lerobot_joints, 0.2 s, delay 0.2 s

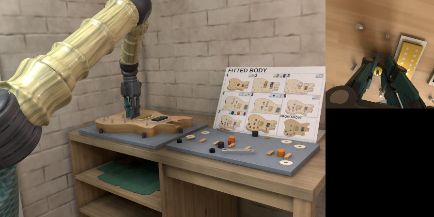R joints 123 6 41 76 -41 -64 56, 858 33 963, 0 0 -100, -23 -97 0, 18. Torso joints 571. Camera -277 -815 1257, 84 51 -20, 50 -86 -6
{"j1.pos": 123.5, "j2.pos": 6.0, "j3.pos": 41.2, "j4.pos": 76.4, "j5.pos": -41.2, "j6.pos": -63.7, "j7.pos": 56.2, "grip.pos": 16, "t1.pos": 570.8}

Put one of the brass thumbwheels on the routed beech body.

{"j1.pos": 123.8, "j2.pos": 5.5, "j3.pos": 40.4, "j4.pos": 76.3, "j5.pos": -40.5, "j6.pos": -63.6, "j7.pos": 58.8, "grip.pos": 29, "t1.pos": 570.8}
